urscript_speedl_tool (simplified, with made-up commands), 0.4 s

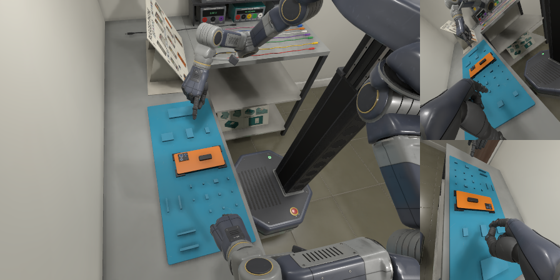R -9 623 600, 3 100 6, -42 7 -90, 0, tips 33 78 94, 29 110 122, 5 40 64, -10 37 59, -22 38 55. L 88 625 129, 0 100 0, 25 0 -97, 71, tips 16 11 123, 15 -105 124, 6 -43 74, -10 -40 66, -22 -39 59. Base. Camera 1518, 4 82 57, 100 -5 0

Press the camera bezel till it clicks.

right: speedl(in_tool([-0.014, -0.161, -0.015, -0.14, 0.00, 0.21]), a=5)
right: rq_move(255)
right: set_thumb([0.000, 0.000, 0.000])
right: set_index([0.000, 0.000, 0.000])
right: set_middle([0.000, 0.000, 0.000])
right: set_ring([0.000, 0.000, 0.000])
right: set_little([0.000, 0.000, 0.000])
left: speedl(in_tool([0.000, 0.000, 0.000, 0.00, 0.00, 0.00]), a=5)
left: rq_move(66)
left: set_thumb([0.000, 0.000, 0.000])
left: set_index([0.000, 0.000, 0.000])
left: set_middle([0.000, 0.000, 0.000])
left: set_ring([0.000, 0.000, 0.000])
left: set_little([0.000, 0.000, 0.000])
set_base([0.000, 0.000, 0.000])
